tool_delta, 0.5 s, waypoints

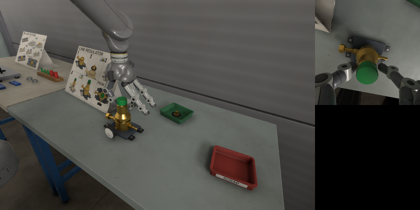R -128 313 558, 0 100 0, 93 0 -36, 48, tips 0 -36 175, 30 125 157, 0 35 178, -30 122 159. Base. Camera 441, 3 49 87, 100 -5 0

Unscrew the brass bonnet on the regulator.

R500500499500500615499t500500500i500500501m500499500r500504497 B501500500
